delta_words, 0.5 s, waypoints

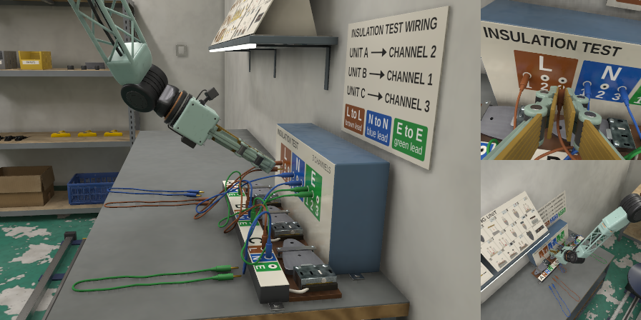R 61 259 1018, 83 55 12, 15 0 -99, 10. Base. Camera 404, 0 24 97, 100 -1 0

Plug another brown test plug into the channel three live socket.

R right 5 down 2 tipaway 0 close 5 B500500500
